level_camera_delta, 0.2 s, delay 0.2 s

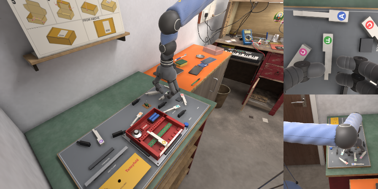R 107 479 627, 0 100 0, 71 0 -71, 17, tips 0 -21 159, 15 19 160, -15 19 161. Camera 524, -3 60 80, 100 4 0

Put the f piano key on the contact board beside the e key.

R498515504500499500500t500500500i500500500
